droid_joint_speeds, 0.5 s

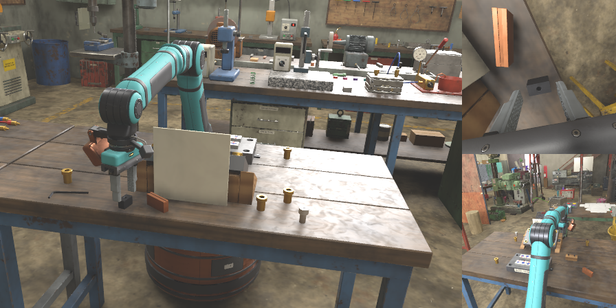R joints -10 24 75 0 81 102, 882 138 40, 0 0 -100, 100 -4 0, 52. Base. Camera 1677 691 524, -88 -30 -36, -34 94 5

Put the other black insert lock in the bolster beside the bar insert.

[0.00, 0.00, 0.01, 0.00, -0.01, 0.00, 0.89, 0.000, 0.000, 0.000]
